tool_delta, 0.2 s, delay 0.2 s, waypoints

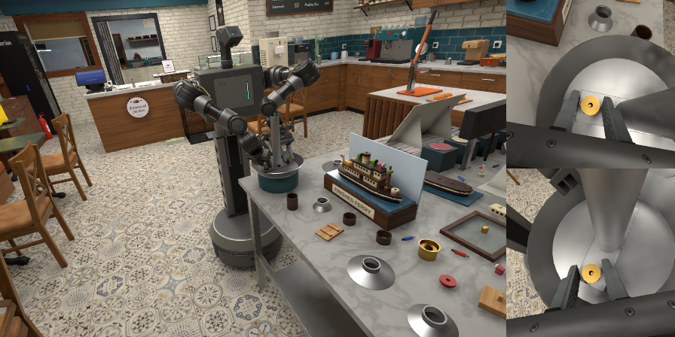R 11 555 1152, 30 79 54, 87 0 -49, 33. L 122 557 1199, 25 79 -56, -91 0 -41, 33. Base. Camera 680, -4 44 89, 100 9 0

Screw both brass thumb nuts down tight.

R499500501494500508481 L499500500496500505481 B500500500
